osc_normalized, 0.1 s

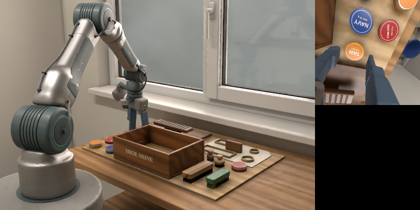R 597 258 51, 0 11 -99, 1 99 11, 68. Base. Camera -485 -916 578, 70 67 -26, 68 -73 -2

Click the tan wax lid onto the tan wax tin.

[-0.004, -0.006, -0.042, 0.000, 0.000, 0.000, -0.51, 0.000, 0.000, 0.000]
